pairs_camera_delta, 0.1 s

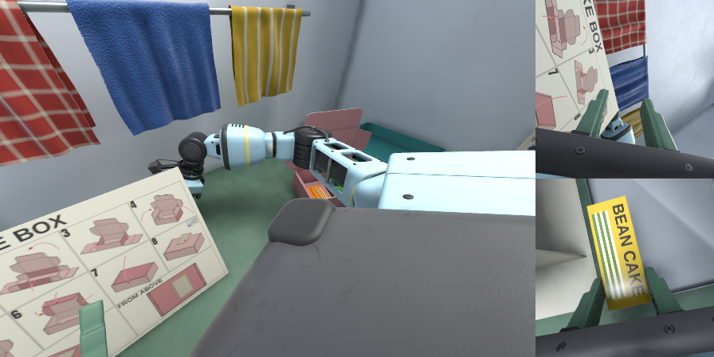R -272 91 564, -38 84 39, -59 -55 59, 50. L -230 177 237, -36 -89 29, 60 -46 -65, 41. Base. Head -57 41. Camera 1283, 0 -75 -66

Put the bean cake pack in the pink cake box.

R: position x=+52 y=-12 z=+4 rotation rx=+0.0 ry=+3.7 rz=+4.0 grip=-10 | L: position x=+0 y=+0 z=+0 rotation rx=+0.0 ry=+0.0 rz=-0.1 | base forward=+0 left=+0 turn_left=+0.0 | head pan=+0.1 tilt=+0.0
